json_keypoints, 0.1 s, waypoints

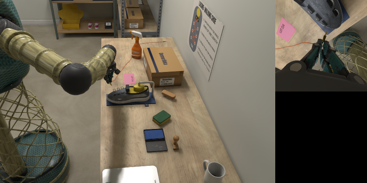R 511 -390 128, 10 24 -96, -99 9 -8, 6. Base. Camera -181 -1414 1032, 53 57 -63, 75 -66 4
{"arm": {"points": [498.9, -418.8, 243.4, 524.0, -390.9, 128.7, 498.2, -388.4, 126.6]}, "base": [0.0, 0.0, 0.000]}

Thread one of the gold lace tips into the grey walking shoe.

{"arm": {"points": [486.0, -432.3, 240.7, 515.7, -405.6, 127.2, 496.1, -402.6, 124.5]}, "base": [-0.5, 0.0, 0.000]}
